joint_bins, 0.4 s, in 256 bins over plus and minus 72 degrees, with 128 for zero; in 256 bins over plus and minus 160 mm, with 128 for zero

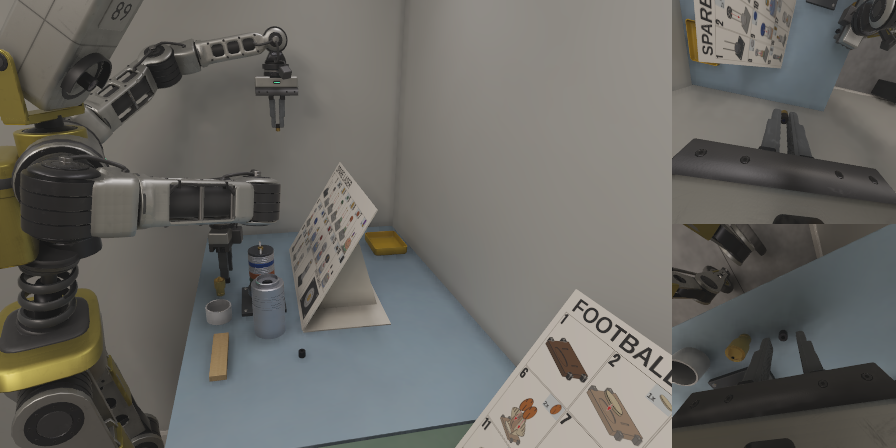R joints 78 -10 -101 80 -100 80 -60, 341 132 895, 0 -1 -100, 47 88 -1, 34. L joints 126 26 -122 50 -56 101 -91, 549 262 1233, 0 0 -100, -94 33 0, 10. Torso joints 469. Base. Camera 87 -863 1397, 47 81 -35, 87 -50 1

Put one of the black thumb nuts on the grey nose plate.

126 128 126 126 126 126 127 78 128 128 128 128 128 128 128 0 128 128 128 128
